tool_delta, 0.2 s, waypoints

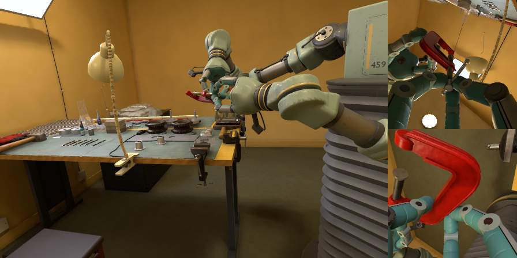R 63 93 741, -14 81 -56, 70 48 53, 13, tips 0 -33 146, 4 1 146, -6 1 146. L 60 65 625, -58 0 81, -55 74 -40, 5, tips 0 8 146, 14 -7 147, -7 -4 146. Camera 318, -2 24 97, 100 8 0

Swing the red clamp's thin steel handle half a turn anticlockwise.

R500499499500500500519t500527489i467483469m534483468 L502501500500499391495t500492495i485507492m513504493
